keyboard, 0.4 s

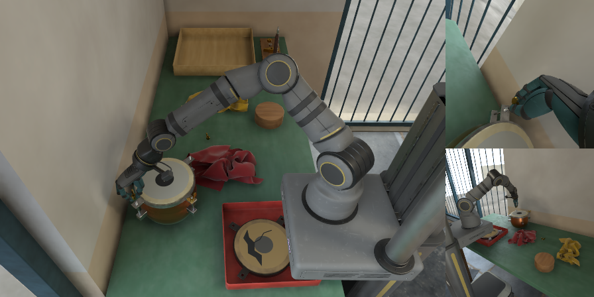R -249 758 537, 0 100 0, -94 0 -33, 5, tips 14 31 104, 18 48 105, 3 49 105. Base. Camera 945, 0 73 69, 100 0 0

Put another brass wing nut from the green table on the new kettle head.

> f9 x5 thumb -1 -4 2 index 0 1 1
